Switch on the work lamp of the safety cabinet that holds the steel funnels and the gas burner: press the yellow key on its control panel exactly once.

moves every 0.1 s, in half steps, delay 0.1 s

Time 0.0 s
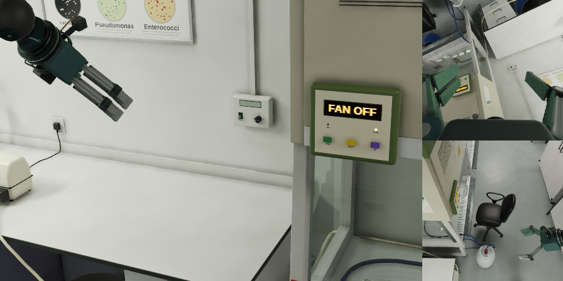C521 R432598581535570562430475567164e266618527

hold
R507502503497496497500
R519506504494492493500
R532512505491486488500
R543514507488480484500
R547516510485476481500
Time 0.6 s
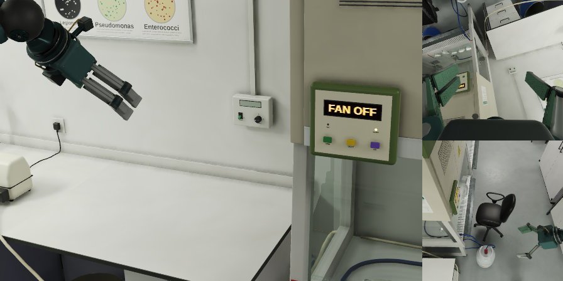C521 R439600582534571562422486560164e271617527

R554518510485474481500
R551518509485474481500
R555518508485476479500
R551516509487476478500
R552516511487474478500
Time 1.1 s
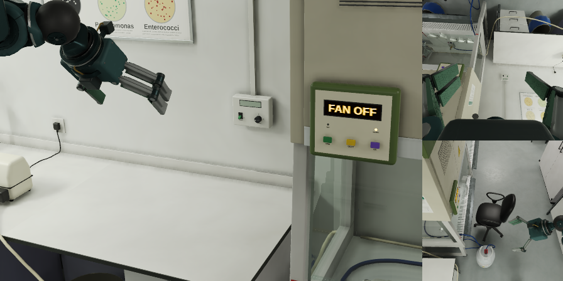C521 R453605585533573560408510538164e284614527

R554518510485474479500
R554518510485476479500
R553518509487476478500
R553518509487474478500
R551518509487474478500
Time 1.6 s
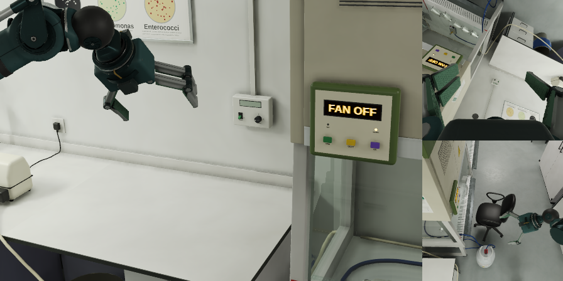C521 R469610588532574559406532510164e297612528

R552518511487476478500
R552518511487476478500
R554518510485474479500
R554518510485474479500
R552518511487476478500
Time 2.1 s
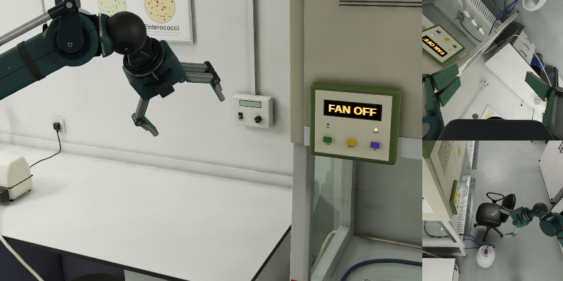C521 R483615591532576557416550481164e310612529

R552518511487476478500
R554518510487474478500
R554518510487474480500
R551518509487474480500
R552518511487474478500
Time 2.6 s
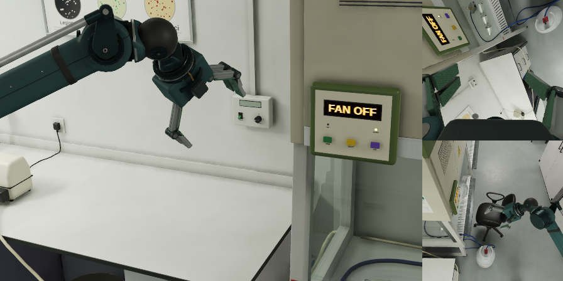C521 R498620594532576556436561454164e323612531

R552518511487476478460
R552518511487476478460
R552520511487474478460
R551520509487474478500
R551518509487474478500
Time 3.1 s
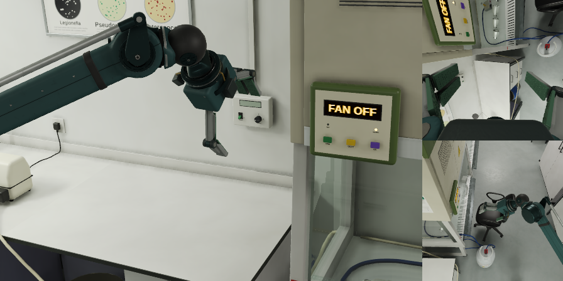C521 R513626597533577555464564432157e336614533

R552518511487474478460
R552520511487474478460
R551520509487476478460
R551518509489476480460
R552518511487474480460
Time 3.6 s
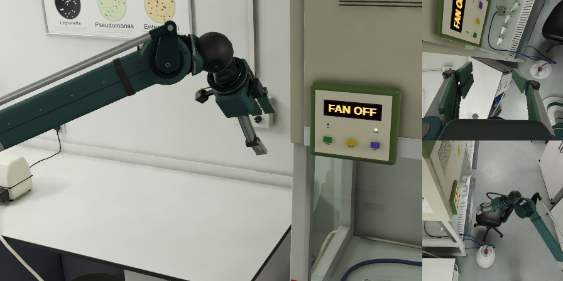C521 R527631601534577554496559419085e349617535

R551520509487474478460
R550520511487474478460
R549518507487474478460
R549520509487474478467
R547518510487474478500
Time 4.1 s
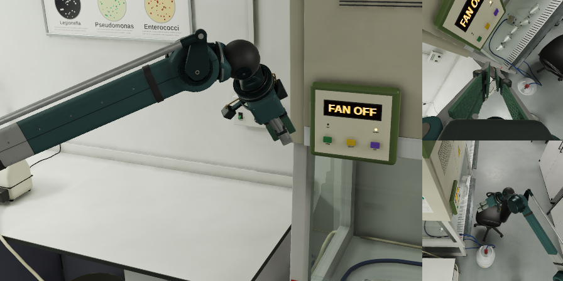C521 R541637603535577553529545416000e362622538

R548518512487474478500
R548520514487474478500
R546520514486474476500
R546518514486476476500
R542516515487476478500
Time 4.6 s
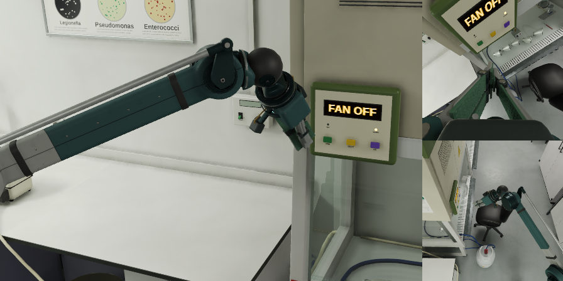C521 R554642607537577552558525423000e374627540

R543518517487474478500
R539518520487474478500
R535516519487478480500
R529512518490482484500
R522508514493486487500
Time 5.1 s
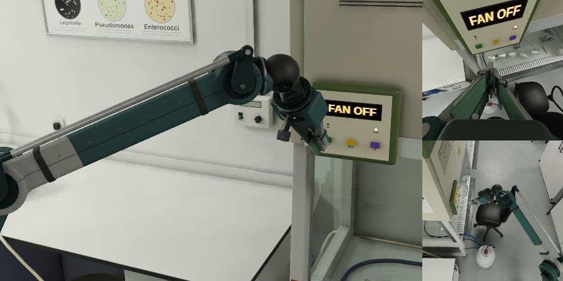C521 R565646612539576552578504437000e384633543

R512504506496492493500
hold
hold
R500500500
hold
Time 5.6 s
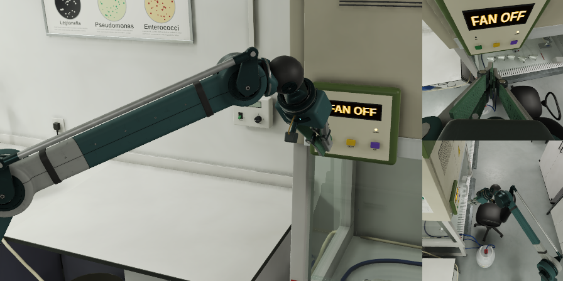C521 R566647613539576552580500440000e385633544

R505506503
R513514505
R524522507
R531528509
R534530515
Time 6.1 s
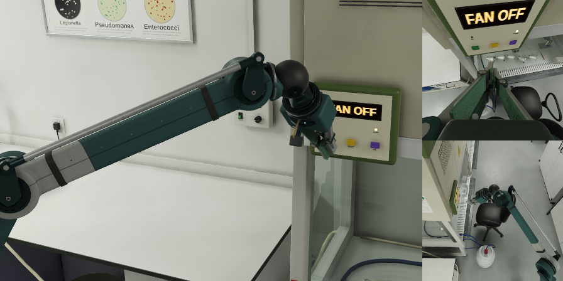C521 R571651615539576552580500440000e389636545

R535530519
R534526523500502500500
R531522530
R526514535
R521504536
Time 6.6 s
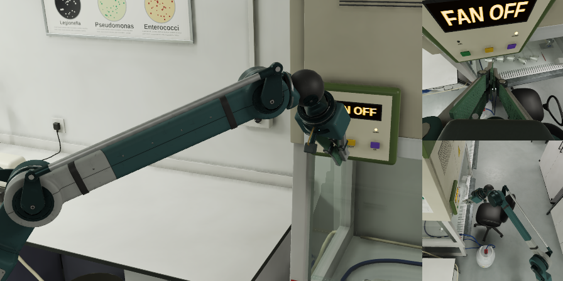C521 R580658622539576552580501439000e399644549

R519500537
R519500537
R514500526
R505500511
hold
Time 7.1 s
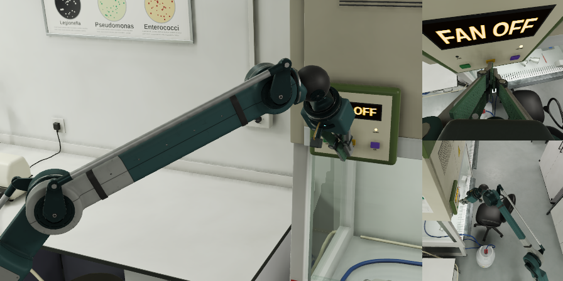C521 R583658628539576551579500439000e406650553

hold
R494500491
R485500471502500498540
R473496445502500498540
R466494430500500500540
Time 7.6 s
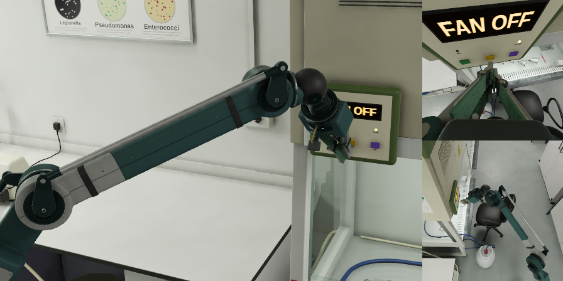C521 R580658622540575552579500439000e398643549

R461490419498500502540
R458488415498500502540
R458484413498500502540
R459480419498500502540
R469484433498498502540
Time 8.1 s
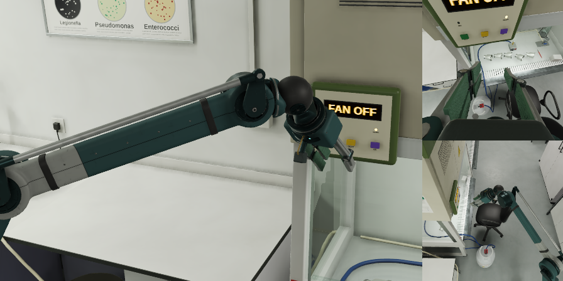C521 R569654599541575553579500439085e382631539

R476486448498498502540
R486490466497500503540
R490494482497500503540
R496498493498500500526
hold
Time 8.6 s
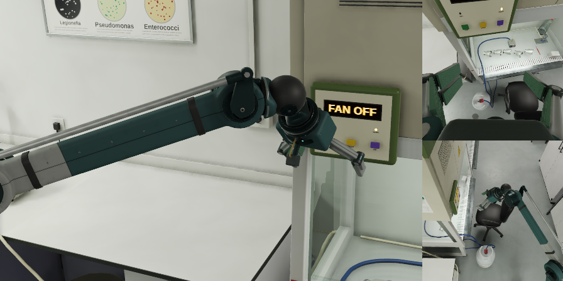C521 R565652590540575552579500439164e378629536

R500500500
hold
hold
hold
hold
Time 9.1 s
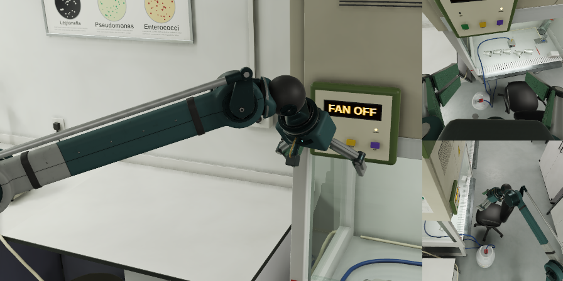C521 R565652590540576552579500439164e378629536

hold
hold
hold
hold
hold
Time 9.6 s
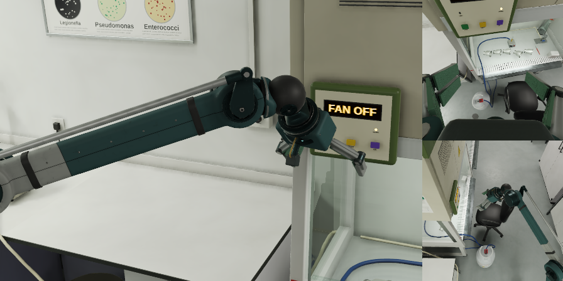C521 R565652590540576552579500439164e378629536

done
